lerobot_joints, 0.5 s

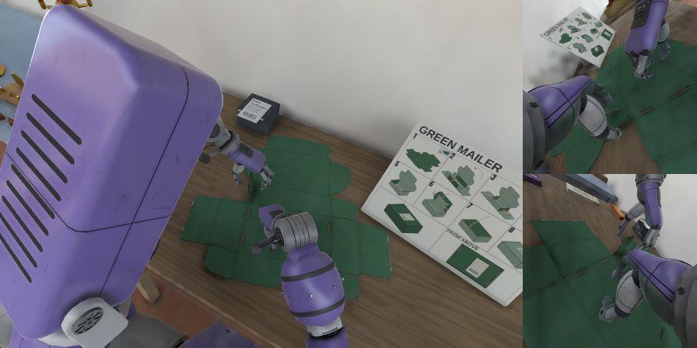R joints 59 32 -33 120 45 -82 4, 478 -77 34, 0 0 -100, 71 70 0, 24, tips 16 19 107, 16 74 107, 6 44 74, -10 40 66. L joints 85 24 -45 82 72 -74 -31, 588 37 66, 2 -5 -100, -36 93 -5, 53, tips 15 -14 124, 23 -80 125, 6 -84 125, -10 -40 66. Torso joints 354. Base. Camera 88 -220 788, 58 26 -77, 48 -88 6
{"right_j1.pos": 59.2, "right_j2.pos": 32.0, "right_j3.pos": -32.9, "right_j4.pos": 119.6, "right_j5.pos": 44.6, "right_j6.pos": -82.2, "right_j7.pos": 3.8, "right_grip.pos": 25, "right_thumb_x.pos": 16.3, "right_thumb_y.pos": 19.4, "right_thumb_z.pos": 106.7, "right_index_x.pos": 16.4, "right_index_y.pos": 73.9, "right_index_z.pos": 107.1, "right_middle_x.pos": 6.1, "right_middle_y.pos": 43.6, "right_middle_z.pos": 74.5, "right_ring_x.pos": -10.0, "right_ring_y.pos": 40.2, "right_ring_z.pos": 66.4, "left_j1.pos": 85.2, "left_j2.pos": 24.2, "left_j3.pos": -44.7, "left_j4.pos": 82.3, "left_j5.pos": 71.6, "left_j6.pos": -74.3, "left_j7.pos": -30.7, "left_grip.pos": 55, "left_thumb_x.pos": 15.1, "left_thumb_y.pos": -13.8, "left_thumb_z.pos": 124.2, "left_index_x.pos": 23.5, "left_index_y.pos": -79.9, "left_index_z.pos": 125.3, "left_middle_x.pos": 5.8, "left_middle_y.pos": -83.8, "left_middle_z.pos": 125.1, "left_ring_x.pos": -9.9, "left_ring_y.pos": -39.7, "left_ring_z.pos": 65.8, "t1.pos": 353.9, "forward.pos": 0.0, "left.pos": 0.0, "turn_left.pos": 0.0}

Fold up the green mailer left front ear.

{"right_j1.pos": 59.2, "right_j2.pos": 32.0, "right_j3.pos": -32.9, "right_j4.pos": 119.6, "right_j5.pos": 44.6, "right_j6.pos": -82.2, "right_j7.pos": 3.8, "right_grip.pos": 25, "right_thumb_x.pos": 16.2, "right_thumb_y.pos": 19.2, "right_thumb_z.pos": 106.8, "right_index_x.pos": 16.2, "right_index_y.pos": 74.0, "right_index_z.pos": 107.2, "right_middle_x.pos": 6.1, "right_middle_y.pos": 43.6, "right_middle_z.pos": 74.6, "right_ring_x.pos": -10.0, "right_ring_y.pos": 40.2, "right_ring_z.pos": 66.5, "left_j1.pos": 84.3, "left_j2.pos": 24.1, "left_j3.pos": -44.9, "left_j4.pos": 81.7, "left_j5.pos": 71.2, "left_j6.pos": -73.4, "left_j7.pos": -31.5, "left_grip.pos": 40, "left_thumb_x.pos": 15.1, "left_thumb_y.pos": -20.3, "left_thumb_z.pos": 124.2, "left_index_x.pos": 23.5, "left_index_y.pos": -70.3, "left_index_z.pos": 125.3, "left_middle_x.pos": 6.6, "left_middle_y.pos": -74.3, "left_middle_z.pos": 125.1, "left_ring_x.pos": -9.9, "left_ring_y.pos": -39.7, "left_ring_z.pos": 65.8, "t1.pos": 353.9, "forward.pos": 0.0, "left.pos": 0.1, "turn_left.pos": 0.0}
